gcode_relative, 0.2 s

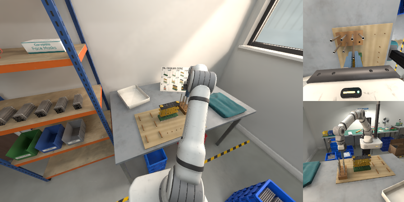R 640 -334 1024, 0 -1 -100, -99 -14 0, 7. Base. Camera 7 131 1559, 75 -17 -64, -22 -98 0

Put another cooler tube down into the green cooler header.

G91 G1 X-0.3 Y3.9 Z42.3 A0.0 B0.0 C0.0 S0.4
